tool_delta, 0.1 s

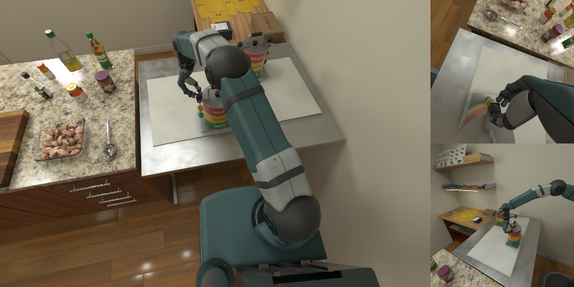R -84 693 622, 57 80 -18, -76 60 24, 26, tips 15 27 125, 24 67 125, 7 68 125. Base. Head -4 62. Camera 934, 0 88 47, 100 0 0

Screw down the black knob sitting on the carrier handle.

R505498500500465453499t500500500i500499500m500500500 B500500500
